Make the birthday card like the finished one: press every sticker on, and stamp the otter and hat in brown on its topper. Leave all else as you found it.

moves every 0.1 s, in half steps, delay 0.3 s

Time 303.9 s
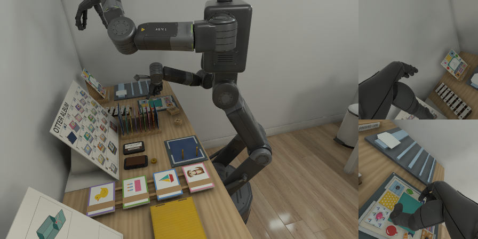C532 R458641534500600500478500598037t557512613i515586623m507543574r490541566l478539560e533617539 L404536510499600506598502483096t515512623i521394624m504394625r487393622l472396602e452535444

Rt486496499
hold
Rt496503501i500497501
Rt499504501i500496501
Ri500499500
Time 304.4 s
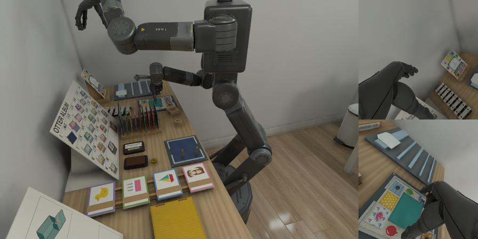C532 R458641534500600500478500598071t516489623i515606624m507543574r490541566l478539560e533617539 L404536510499600506598502483096t515512623i521394624m504394625r487393622l472396602e452535444

Rt500510502i500493502m500500499r500500499l500500499
R502500499t500501500i500499500m499500500r500499500l501500500
R502508499
R502518499r500500501e502500512
R502524499i500501500e500502518
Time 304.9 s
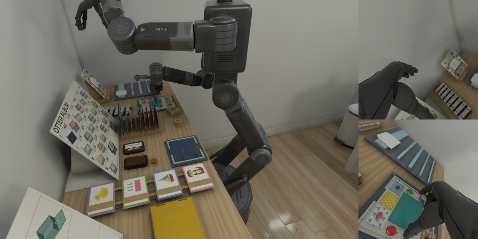C532 R458641534500600500478500598060t515496625i515599626m506543574r490540566l478539559e533617539 L404536510499600506598502483096t515512623i521394624m504394625r487393622l472396602e452535444

R503524501m501500500e499502519
R503516501e499502512
hold
hold
hold
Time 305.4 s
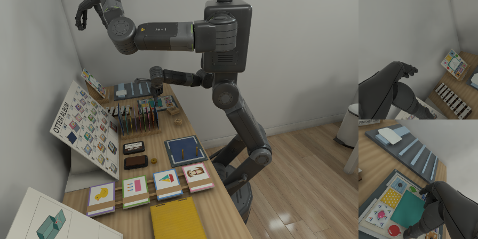C532 R458646534500600500478500598064t515493624i515601625m506543574r490540567l479539560e533617542 L404536510499600506598502483096t515512623i521394624m504394625r487393622l472396602e452535444

R500502500503500501500
R501508502e496500513
R501508502503500501500e492498520
R503506501e492498520
hold
hold
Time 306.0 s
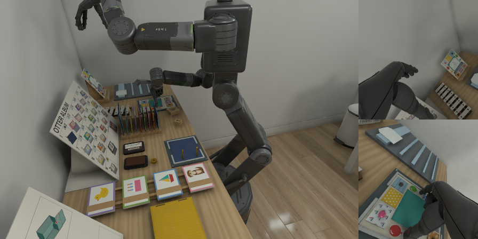C532 R458647534500600501478499598065t515493624i515601625m507543574r490540567l479539560e532617544 L404536510499600506598502483096t515512623i521394624m504394625r487393622l472396602e452535444

hold
Rt499500500
hold
R503500501
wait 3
Rt500507500i500493500
R502500499498500501500t500512500i500488500
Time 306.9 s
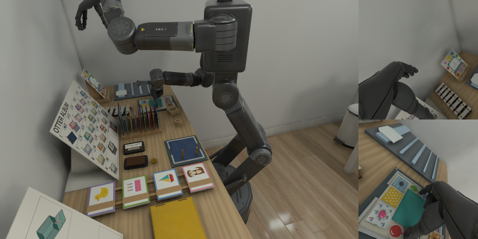C532 R458648534500600501478499598065t515492624i515601625m507543574r490540567l479539560e532617545 L404536510499600506598502483096t515512623i521394624m504394625r487393622l472396602e452535444

Rt500513500i500488500
Ri500488500
Rt500504501i500495501m500500499r500500499
Rt500504501i500495501m500500497r500500497l500500498
Rt500505501
R503502501m500500497r500500497l500500497
Rm500500497r500500497
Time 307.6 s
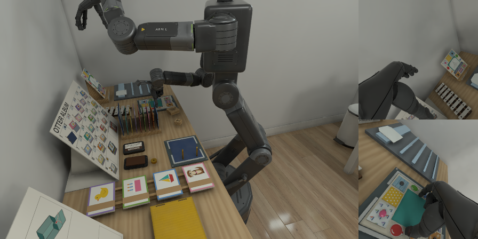C532 R458648534499600500478499598054t515499624i515592625m507543573r490540565l479539559e532617545 L404536510499600506598502483096t515512623i521394624m504394625r487393622l472396602e452535444

hold
Rm500500497r500501498l500501498
Rt500507501i500494501r500501498
R503500501m500501498r500501498l500501498
Rm500501498r500501498l500501498
R503498501
hold
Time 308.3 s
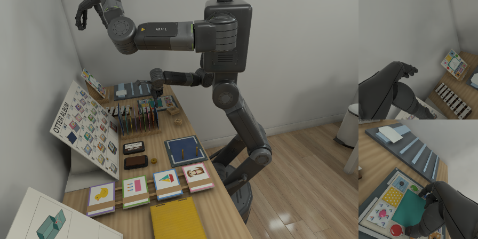C532 R458648534499600501478499598053t515499624i515592626m507544567r490541560l478540555e532617545 L404536510499600506598502483096t515512623i521394624m504394625r487393622l472396602e452535444

hold
hold
hold
hold
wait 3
Rt500507500i501495500m500500499r499501499
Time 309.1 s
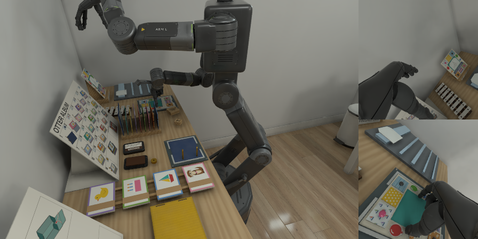C532 R458647534499600501478499598050t515502625i515589626m507544566r490542559l478541553e532617545 L404536510499600506598502483096t515512623i521394624m504394625r487393622l472396602e452535444

R501500502m500500498r499501498l500500499
Rt500508500i500494500
Rt500508500i500493500r500501498l500501498
Ri500493500m500501499
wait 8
R502500499
R502498499
R502496499
R502494499
R502492499
R503490501
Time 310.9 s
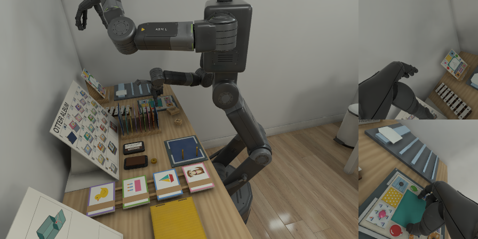C532 R458647534500600500478499598045t515506625i515586626m507545563r490543556l478542551e532617545 L404536510499600506598502483096t515512623i521394624m504394625r487393622l472396602e452535444

R503488501e500500491
R501486502e502500486
R502490499
hold
hold
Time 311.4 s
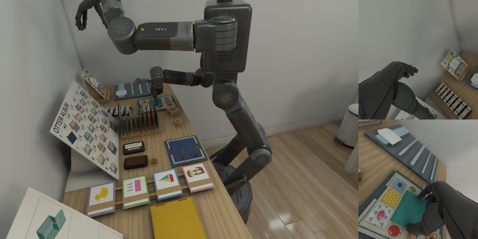C532 R458645534500600500478499598045t515506625i515586626m507545563r490543556l478542551e532617544 L404536510499600506598502483096t515512623i521394624m504394625r487393622l472396602e452535444

hold
R502496499
R502492499e500500491
R502488499e502500486
R502486499e501500484
R501486502e502498486
R500488500e500498487
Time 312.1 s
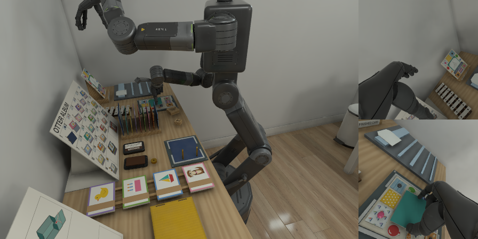C532 R458644534500600500478499598045t515506625i515586626m507545563r490543556l478542551e533617542 L404536510499600506598502483096t515512623i521394624m504394625r487393622l472396602e452535444

R502490499e500498491
hold
hold
hold
R497496506
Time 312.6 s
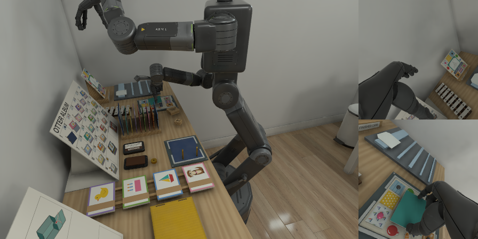C532 R458641534500600501478499598045t515506625i515586626m507545563r490543556l478542551e533617540 L404536510499600506598502483096t515512623i521394624m504394625r487393622l472396602e452535444

R489492513
R481490519e481498516
R478488523499500503500e476498524
R473486530500500504500e474496532
R468486535498500505500e475494529
R460488541498500505500
